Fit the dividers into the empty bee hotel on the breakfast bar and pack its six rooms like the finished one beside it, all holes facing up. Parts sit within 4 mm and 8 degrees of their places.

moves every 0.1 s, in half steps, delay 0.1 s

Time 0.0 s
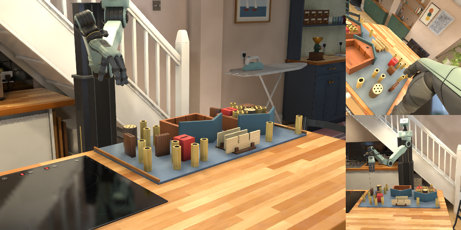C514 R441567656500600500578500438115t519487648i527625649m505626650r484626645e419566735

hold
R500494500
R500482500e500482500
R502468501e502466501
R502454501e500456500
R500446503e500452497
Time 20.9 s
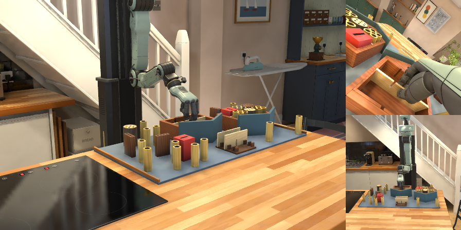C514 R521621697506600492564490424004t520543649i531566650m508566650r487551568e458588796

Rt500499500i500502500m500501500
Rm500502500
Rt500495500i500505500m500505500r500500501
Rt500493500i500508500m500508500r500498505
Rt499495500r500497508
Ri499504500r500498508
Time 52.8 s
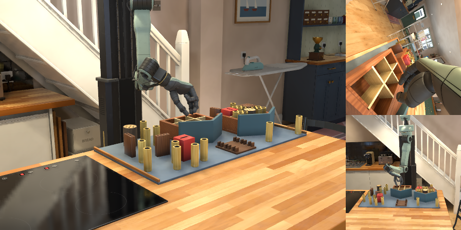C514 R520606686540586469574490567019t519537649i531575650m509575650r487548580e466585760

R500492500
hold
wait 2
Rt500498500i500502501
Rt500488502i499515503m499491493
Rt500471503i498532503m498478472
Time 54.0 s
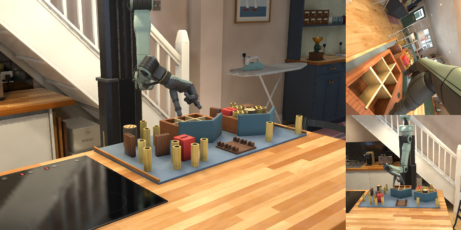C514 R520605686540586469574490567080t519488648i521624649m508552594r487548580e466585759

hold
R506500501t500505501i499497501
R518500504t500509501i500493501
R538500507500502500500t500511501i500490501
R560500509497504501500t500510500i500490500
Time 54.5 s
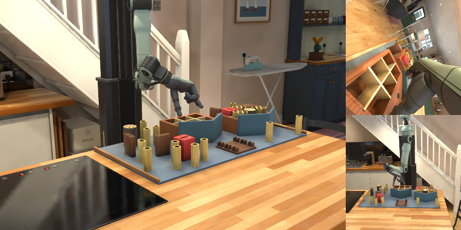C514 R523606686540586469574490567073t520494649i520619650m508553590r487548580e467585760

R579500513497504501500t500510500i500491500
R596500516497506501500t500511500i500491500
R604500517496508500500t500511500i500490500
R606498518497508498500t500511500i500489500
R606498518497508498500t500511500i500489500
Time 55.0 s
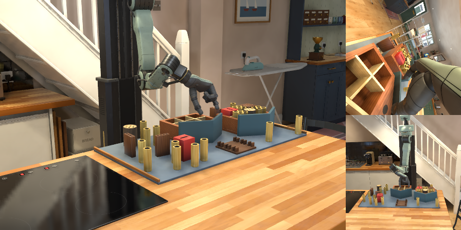C514 R550606690537586464578493562046t520512649i520601650m508553590r487548580e474585761

R609500518496508500500t500510500i500489500
R609500518496508500500t500504500i500494500
R608500519497508498500t501506499i501491499m500500499r500500499
R606498518495508497500t500498500i500499500m500499500r500501500
R606500518494508499500t500501500i500498500r500500501
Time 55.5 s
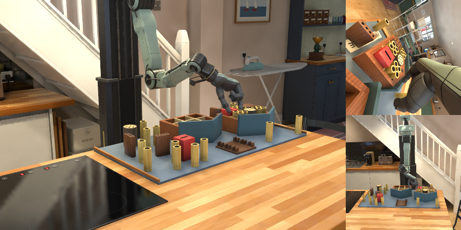C514 R577606694533585459582495556029t520522648i520588649m508553589r487548579e485583760

R607498517496508500500t500502500i500498500r500500501
R609498518496508500500t501517497i502484497m500500497r500500498
R609500518494508499500t500501500i500501500m500501500r500500499
R608500519497508498500t499501500i499500500
R606500518497508498500t499494502i498508502m500500502r500500501
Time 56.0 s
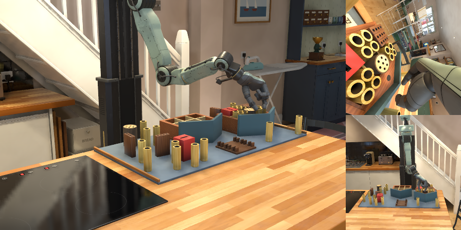C514 R609606699529583452587498549023t520527648i520585649m508553589r487548579e501577757

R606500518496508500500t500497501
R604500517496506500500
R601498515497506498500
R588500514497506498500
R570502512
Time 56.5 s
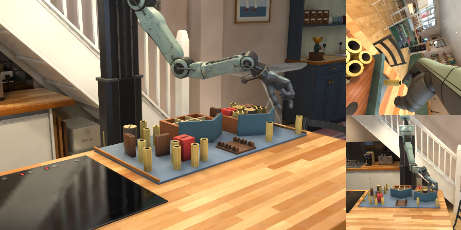C514 R635606703525582448590500543027t520524649i519588650m508552590r487549580e521565756

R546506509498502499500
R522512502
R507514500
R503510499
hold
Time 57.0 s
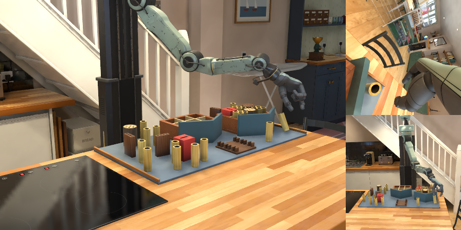C514 R643608705524581447591500542027t520524649i519588650m508552590r487549580e526561755

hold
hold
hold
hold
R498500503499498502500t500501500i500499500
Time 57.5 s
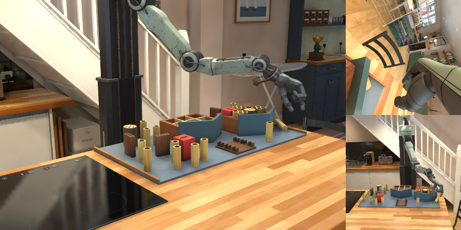C514 R644609705524581447591500542027t520524649i519588650m508552590r487549580e526561755

R496502510497496505500
R494502517495490511500
R490502524492486516500
R488502528492482521500
R488504530491478525500
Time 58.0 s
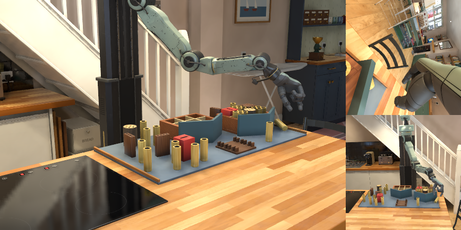C514 R641609710521581445585513551025t520525649i519587650m508552590r487549580e527561757

R490502531490476527500
R490504531489478526500
R489504529489478526500
R489502529490478527500
R489502529491478525500
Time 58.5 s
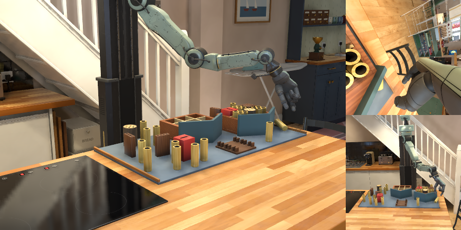C514 R638610717514579441567536564025t520525649i519587650m508552590r487549580e534555759

R488504530491478525500
R489504529491478525500
R490502527491480523500
R491502525493484519500
R490504520494486517500
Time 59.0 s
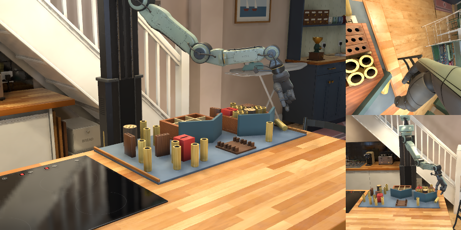C514 R635611725509576436543555572025t520525649i519587650m508552590r487549580e539550763

R491502518493488515500
R491506518494488513500
R488510516496490514500
R487512513497490512500
R490514505498494508500
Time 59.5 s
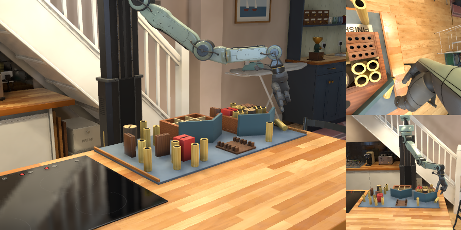C514 R632613730506574433525564573025t520525649i519587650m508552590r487549580e542548766

R489516498
R493510496
R496506495
hold
hold
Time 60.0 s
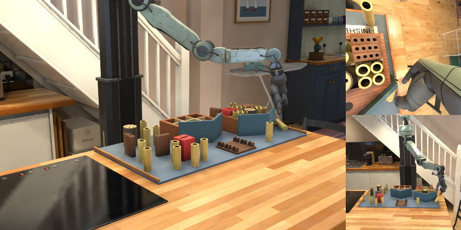C514 R630616729506574433524565573025t520525649i519587650m508552590r487549580e542549766

hold
hold
R500498500
Re499514502
Re499522502
Re499524502
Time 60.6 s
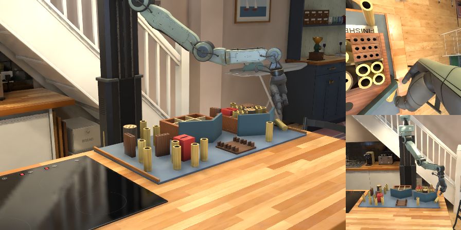C514 R630616729506574433524565573025t520525649i519587650m508552590r487549580e541551766

Re500524500
R500498500e500528500
Re502532501
Re502532501
Re503534499
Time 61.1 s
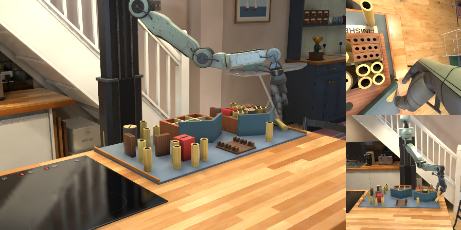C514 R630616729506574433524565573025t520525649i519587650m508552590r487549580e542560766

Re504534500
Re504536500
Re506534499
Re506532499
Re507532500
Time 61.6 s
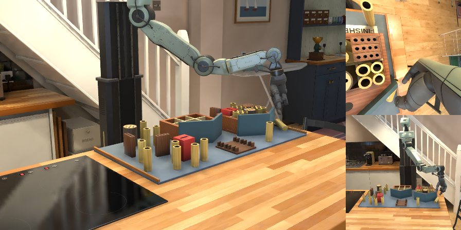C514 R631615729506574433524564573025t520525649i519587650m508552590r487549580e543569765

Re507530500
Re507528500
R500500500e506524499
Re506522499
Re506518499
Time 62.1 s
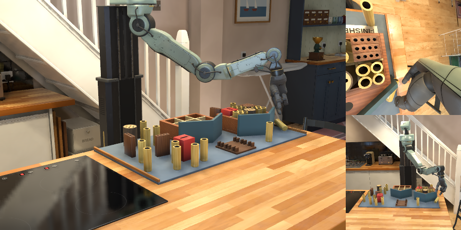C514 R630615729506574433524565573025t520525649i519587650m508552590r487549580e545577765

Re504516500
hold
R500502500e502510501
hold
hold
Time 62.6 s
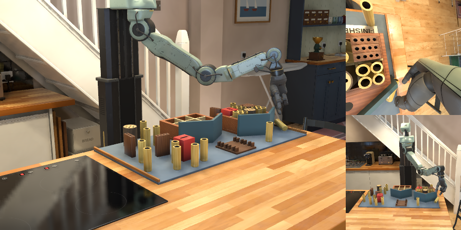C514 R630616729506574433524565573025t520525649i519587650m508552590r487549580e546580765

hold
hold
R499500497503502499500t500502500i500497500
R500498493506506499500t500505499i501495499m500500499
R501498487511512497500t500502500i500498500m499500500
R502498482517518496500
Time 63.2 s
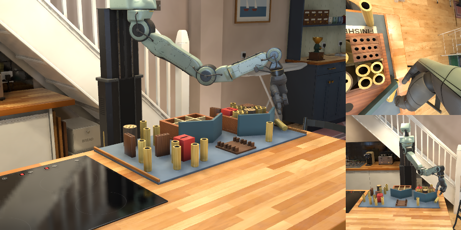C514 R630615728504575435527562574021t520528649i520584650m508552589r487549580e546579763

R501496479521522496500
R500494477524524496500
R501496475526526495500
R501496475526526495500
R502496478526526495500
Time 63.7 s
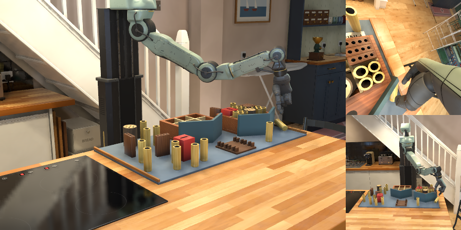C514 R631615723494588453546545577022t520528649i520585650m507552590r487549580e547572753

R501496479526526495500
R501496479524526496500
R499498478522524495500
R500498481519520495500
R499498486517518496500
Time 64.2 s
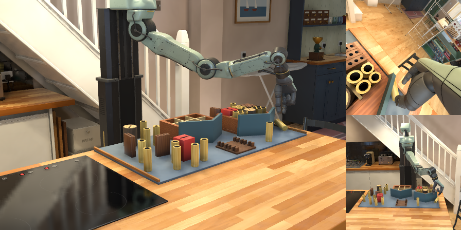C514 R630614719489596476565525572022t520528649i520585650m507552590r487549580e545568744

R501498487515516498500
R500500488515514498500
R499500486514516497500
R498502487514516497500
R498502487515514498500
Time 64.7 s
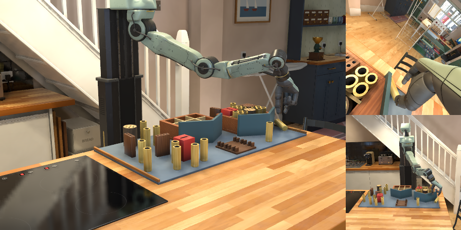C514 R631614716489599492576513563022t520528649i520585650m507552590r487549580e543567739

R499504486515516498500
R500504488515516495500
R499504490515516495500
R500506488514516497500
R501510491515514498500
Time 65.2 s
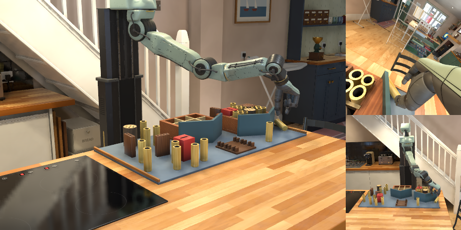C514 R631615713492599508585502552022t520528649i520585650m507552590r487549580e540567734

R500510493515514498500
R500510493514516497500
R500512496514516497500
R499512497514516497500
R499510497514516497500
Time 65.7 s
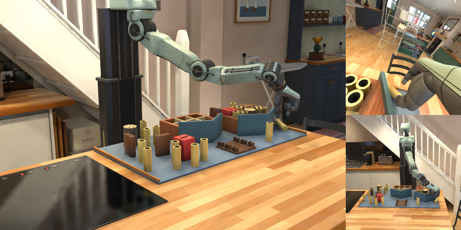C514 R631618712497597523592494539022t520528649i520585650m507552590r487549580e537570732

R499514497515516498500
R500514500515514498500
R500514500514514497500
R498510499511512497500
R500506500507508500500
